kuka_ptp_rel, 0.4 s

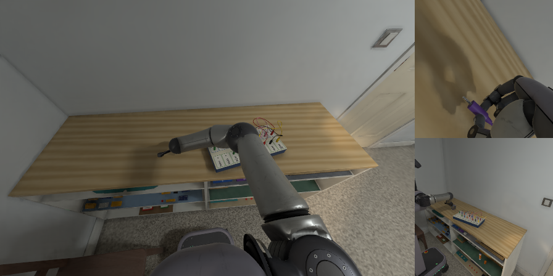R joints 90 1 52 73 55 47 -84, 567 86 20, 0 0 -100, 100 5 0, 1, tips 14 29 89, 16 47 91, 5 38 52, -8 36 47. Torso joints 787. Base. Head -8 52. Camera 126 -11 672, 61 -9 -79, -14 -99 0

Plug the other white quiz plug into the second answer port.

PTP_REL {A1 -1.61, A2 -0.80, A3 -0.80, A4 -1.83, A5 -0.93, A6 -1.11, A7 0.38}
GRIP(0.0)
SET_thumb({thumb_x -0.7, thumb_y -3.5, thumb_z 1.8})
SET_index({index_x -0.3, index_y 3.3, index_z 2.3})
